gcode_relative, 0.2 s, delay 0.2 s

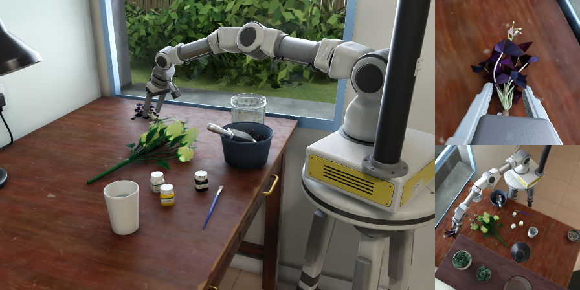R 820 64 28, 47 -1 -88, -2 -100 0, 45. Camera -382 910 567, 65 -64 -42, -70 -71 -1

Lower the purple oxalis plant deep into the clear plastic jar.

G91 G1 X-15.4 Y-9.9 Z11.1 A-0.2 B0.7 C5.9 S41.6
